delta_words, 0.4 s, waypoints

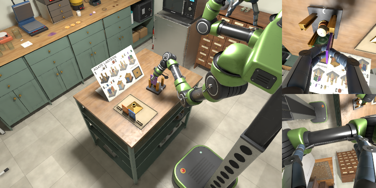R 512 473 949, 0 100 0, -66 0 76, 126, tips 0 -75 146, 12 74 147, -12 74 147. L 75 1010 1083, -25 90 37, -63 14 -76, 0, tips 0 7 145, 12 -8 146, -12 -9 146. Base. Camera 2025, -2 74 67, 100 3 0

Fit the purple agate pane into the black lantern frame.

R right 1 tipaway 0 L down 50 tipaway 0 open 1t500475485i500524486m500523488 B500499500
